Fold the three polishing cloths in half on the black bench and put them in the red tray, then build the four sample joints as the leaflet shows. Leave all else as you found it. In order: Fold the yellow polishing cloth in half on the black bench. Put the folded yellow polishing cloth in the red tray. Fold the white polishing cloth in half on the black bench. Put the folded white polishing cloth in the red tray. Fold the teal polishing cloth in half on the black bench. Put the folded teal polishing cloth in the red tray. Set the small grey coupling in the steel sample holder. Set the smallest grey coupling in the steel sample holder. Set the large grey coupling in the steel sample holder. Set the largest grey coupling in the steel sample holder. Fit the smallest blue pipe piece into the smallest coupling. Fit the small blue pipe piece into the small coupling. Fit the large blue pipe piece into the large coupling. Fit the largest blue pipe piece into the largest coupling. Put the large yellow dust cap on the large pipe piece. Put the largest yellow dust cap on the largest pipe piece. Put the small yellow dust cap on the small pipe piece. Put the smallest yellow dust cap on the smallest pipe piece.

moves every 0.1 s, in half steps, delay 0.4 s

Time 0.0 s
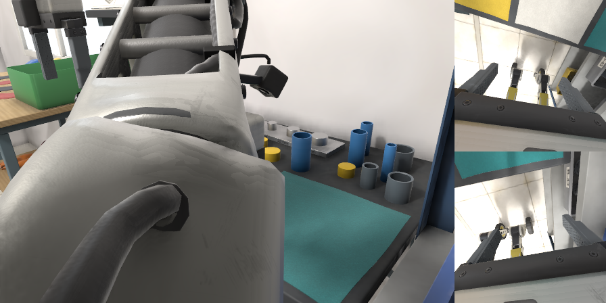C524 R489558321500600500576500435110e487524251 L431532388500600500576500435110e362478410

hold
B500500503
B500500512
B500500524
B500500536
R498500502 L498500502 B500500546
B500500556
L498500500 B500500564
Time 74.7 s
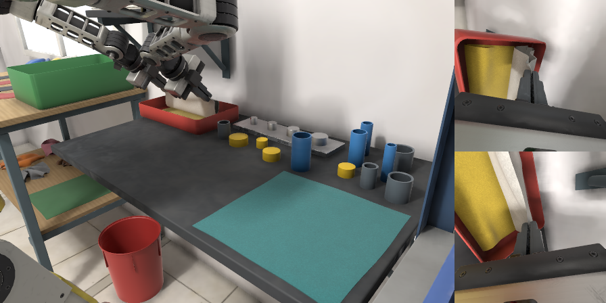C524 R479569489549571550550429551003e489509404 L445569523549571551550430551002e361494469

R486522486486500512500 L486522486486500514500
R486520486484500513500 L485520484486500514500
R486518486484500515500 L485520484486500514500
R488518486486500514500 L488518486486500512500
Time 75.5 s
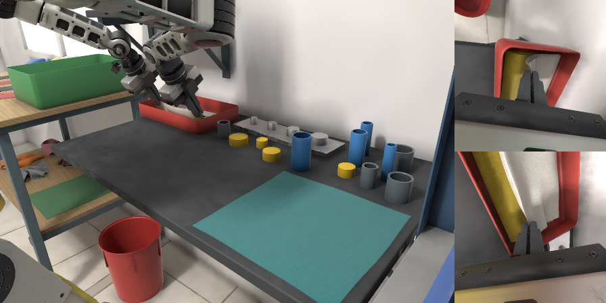C524 R472579482532589532562455564003e488511403 L438579515532589533562454564002e364498468

R500500500
R500500500500500500507 L500500500500500500510
R500498500498500502500 L500498502498500502508
R502496502498500502511 L500496502498500502508
L502494502
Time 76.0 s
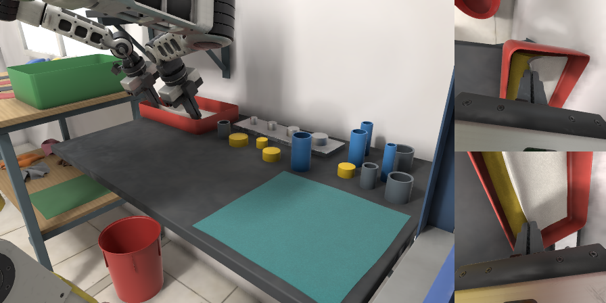C524 R472580482530590531563457565003e488512403 L438580515530590530563457565002e364498468

R502496502498500500500 L502494502
R500492502500500500500 L502492502
R500488500504500497500 L500490500502500498500
R497482494507500493500 L495482497507500495500
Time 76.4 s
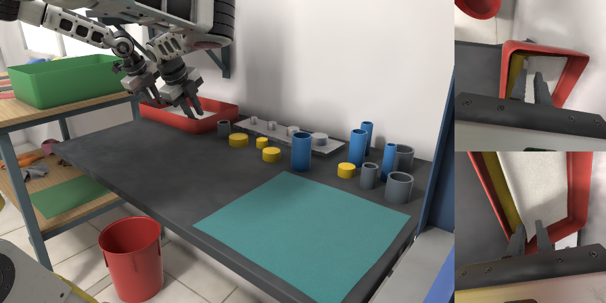C524 R472579482529591530564458565020e488511403 L438580515529591530564459565020e365498467

R491476491509500491500 L491476493511500490500
R488472490511500490500 L490472489510500488500
R488470488511500490508 L486472486511500490508
R480472479e510486496 L478472477505500495500
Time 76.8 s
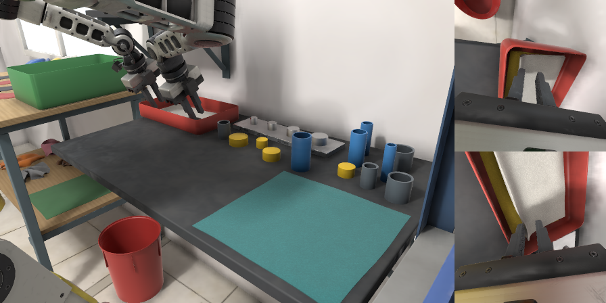C524 R472578482529591530563458565020e489511403 L438578515530591530563458565020e364497468

R469476468500500500507e508484499 L469474468500500500507
R464476463 L464476463496500503500
R465478461494500503508 L465478461494500503508
R474486449487502508500 L476486449489500506500e478472499
